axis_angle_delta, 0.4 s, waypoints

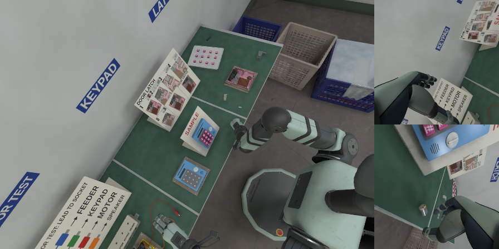R 457 -232 47, -20 -45 -87, 91 -41 1, 22, tips 13 15 105, 13 64 105, 5 37 62, -9 34 56. L 493 346 362, 49 16 -86, -86 21 -46, 81, tips 13 10 103, 18 -89 104, 3 -89 105, -11 -90 102. Base. Camera 363 162 1093, 33 -23 -91, -86 -48 -19

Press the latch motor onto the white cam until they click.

right position: 0.3 -0.2 -0.3; rotation: 0.00 -0.06 -1.00 0.2; gripper: 2.2; thumb: 0.0 0.0 0.0; index: 0.0 0.0 0.0; middle: 0.1 0.0 0.0; ring: 0.0 0.0 0.0
left position: 0.1 0.0 0.0; rotation: 0.74 0.67 -0.03 0.1
base: 0.0 0.0 0.0
